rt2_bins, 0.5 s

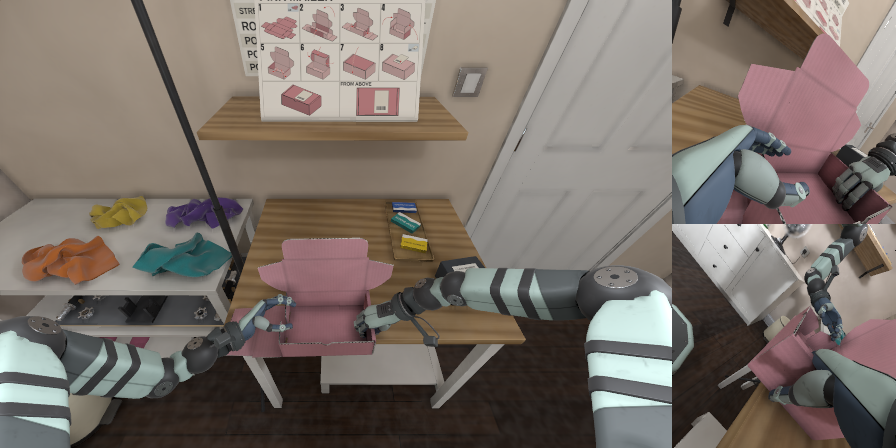R 443 -92 794, 1 11 -99, -2 99 11, 13, tips 12 37 105, 18 60 105, 3 64 105, -10 59 102. L 452 116 869, 1 -98 -20, -100 0 -5, 44, tips 12 -14 104, 17 -67 107, 5 -75 105, -5 -84 102. Base. Head 0 42. Camera 134 1 1456, 74 0 -67, 0 -100 0

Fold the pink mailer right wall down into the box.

0 128 129 138 147 129 128 255 128 128 128 128 128 128 128 128 128 128 128 128 128 128 128 128 128 128 114 128 128 128 128 128 128 128 128 128 128 128 128 128 128 128 128 128
